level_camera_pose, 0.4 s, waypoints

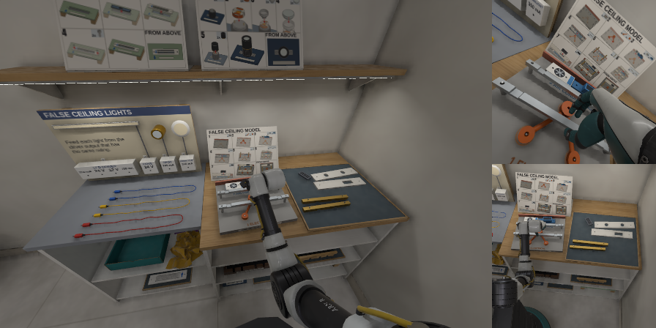R 53 584 527, -6 100 -4, -21 3 98, 28, tips 15 25 124, 22 68 125, 5 69 124, -10 40 66, -21 39 60. Base. Camera 1469, 1 59 81, 100 -1 0
R513646382494600496479503598028t500500500i500500500m500500500r500500500l500500500 B500500500

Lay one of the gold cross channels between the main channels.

R549644387488599498483500598026t500501500i501499501m502499501l501500500
